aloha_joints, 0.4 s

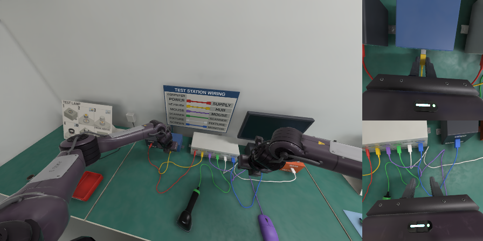R joints 103 52 -114 117 -65 -17 152, 494 -206 180, 35 0 -94, 0 -100 0, 36. L joints 66 37 -84 75 -58 -27 119, 608 196 48, 34 0 -94, 1 -100 0, 13. Torso joints 787. Base. Camera 141 18 709, 76 17 -63, 22 -98 0
[1.149, 0.638, -1.467, 1.313, -1.016, -0.469, 2.083, 0.12, 1.806, 0.913, -1.986, 2.038, -1.135, -0.293, 2.646, 0.33, 0.787, 0.000, 0.000, 0.000]

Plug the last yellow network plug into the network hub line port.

[1.165, 0.575, -1.464, 1.188, -1.007, -0.435, 2.026, 0.00, 1.803, 0.908, -1.986, 2.027, -1.132, -0.289, 2.641, 0.33, 0.787, 0.000, 0.000, 0.001]
